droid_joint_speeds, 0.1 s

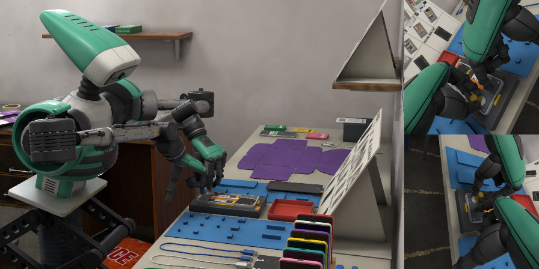R joints 133 57 -112 133 93 -48 22, 416 -62 52, -10 -1 -99, 57 82 -7, 72, tips 15 -12 123, 15 106 123, 6 43 74, -10 40 66, -21 39 60. L joints 99 45 -79 131 58 -76 55, 459 19 59, 5 2 -100, -85 53 -3, 4, tips 15 -36 125, 24 -55 126, 6 -55 125, -10 -43 56, -22 -42 51. Torso joints 130. Base. Camera 907 -1483 614, -29 92 -25, 96 29 -2

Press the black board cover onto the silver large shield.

[-0.05, -0.12, 0.01, -0.06, -0.06, 0.04, 0.08, 0.25, 0.000, 0.000, 0.000, 0.000, 0.000, 0.000, 0.000, 0.000, 0.000, 0.000, 0.000, 0.000, 0.000, 0.000, 0.000, 0.00, 0.00, 0.00, 0.00, 0.00, 0.00, 0.00, 1.00, 0.000, 0.000, 0.000, 0.000, 0.000, 0.000, 0.000, 0.000, 0.000, 0.000, 0.000, 0.000, 0.000, 0.000, 0.000, 0.000, 0.000, 0.000, 0.00]
